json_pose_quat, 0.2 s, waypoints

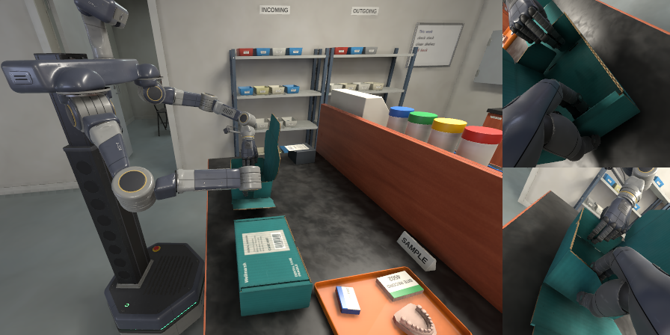R 522 -117 859, -2 32 -95, -4 95 32, 0, tips 15 43 124, 23 57 126, 6 55 126, -10 43 56, -22 42 51. L 516 110 852, 1 9 -100, -7 99 8, 14, tips 15 -27 125, 22 -55 123, 6 -56 122, -10 -45 58, -22 -42 50. Base. Camera 568 -870 1337, -3 90 -44, 100 2 -2
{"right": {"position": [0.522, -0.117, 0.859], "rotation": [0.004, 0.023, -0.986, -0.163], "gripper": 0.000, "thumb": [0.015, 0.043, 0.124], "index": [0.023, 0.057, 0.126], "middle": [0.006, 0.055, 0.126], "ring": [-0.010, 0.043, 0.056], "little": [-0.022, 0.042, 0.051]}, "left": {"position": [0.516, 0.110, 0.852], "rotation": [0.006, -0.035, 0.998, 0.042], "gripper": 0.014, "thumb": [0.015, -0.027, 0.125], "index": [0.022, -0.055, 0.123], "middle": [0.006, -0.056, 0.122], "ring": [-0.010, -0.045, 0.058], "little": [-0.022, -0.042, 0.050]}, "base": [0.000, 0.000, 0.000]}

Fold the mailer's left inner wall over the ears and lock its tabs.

{"right": {"position": [0.522, -0.118, 0.858], "rotation": [0.005, 0.024, -0.986, -0.163], "thumb": [0.017, 0.053, 0.120], "index": [0.022, 0.047, 0.123], "middle": [0.005, 0.047, 0.122], "ring": [-0.011, 0.043, 0.056]}, "left": {"position": [0.516, 0.111, 0.840], "rotation": [-0.002, -0.042, 0.999, 0.029], "gripper": 0.001, "thumb": [0.016, -0.042, 0.121], "index": [0.023, -0.058, 0.124], "middle": [0.006, -0.058, 0.123], "ring": [-0.010, -0.044, 0.057], "little": [-0.021, -0.041, 0.051]}}
